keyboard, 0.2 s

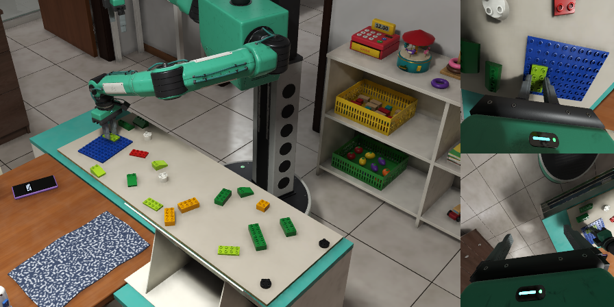R -459 900 2112, 1 100 0, 51 0 -86, 110. L -464 1186 1750, 2 100 0, -57 1 -82, 25. Base. Camera 1224, -1 59 81, 100 1 0

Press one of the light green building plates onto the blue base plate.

L> a1 f7 x25
